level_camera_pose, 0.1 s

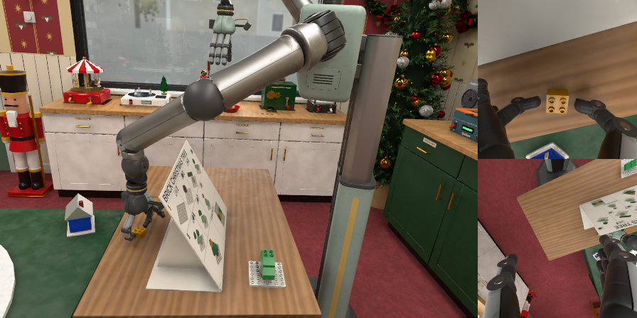R -50 95 1253, 0 100 0, -24 0 -97, 126, tips 0 -75 145, 23 74 147, 0 74 147, -23 74 147. L -278 610 882, 0 100 0, -32 0 -95, 48, tips 0 34 129, 23 -103 129, 0 -32 130, -23 -99 132. Base. Camera 621, 2 36 93, 100 -6 0
R488524563500600500476500403126t500500500i500500500m500500500r500500500 L430652470500600500468500405048t500500500i500500500m500500500r500500500 B500500500

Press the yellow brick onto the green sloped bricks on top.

L431653471500600500468500405048r500496496
